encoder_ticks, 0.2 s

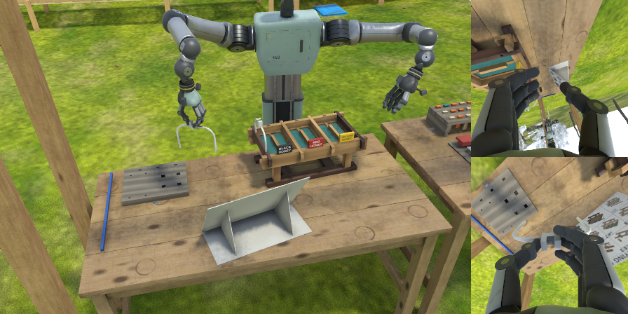R joints 135 51 -136 89 -83 28 46, 537 -426 414, -2 2 -100, 31 95 1, 27, tips 0 -21 145, 23 15 145, 0 24 147, -23 15 145. L joints 131 95 -116 111 -77 25 -68, 453 412 383, 29 -50 -82, 95 8 29, 34, tips 0 27 145, 23 -25 147, 0 -25 147, -23 -25 147. Torso joints 830. Base. Camera 1950 -195 1251, -81 -4 -59, -1 100 -6
3587,2630,505,3060,1102,2363,2577,27,0,-21,145,23,15,145,0,24,147,-23,15,145,3534,3135,728,3309,1170,2336,1279,34,0,27,145,23,-25,147,0,-25,147,-23,-25,147,830,0,0,2048

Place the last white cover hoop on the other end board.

3590,2632,506,3064,1101,2361,2579,12,0,-14,143,23,15,145,0,13,144,-23,14,145,3535,3138,729,3311,1168,2336,1278,34,0,26,145,23,-25,147,0,-24,147,-23,-24,147,830,-34,41,2123
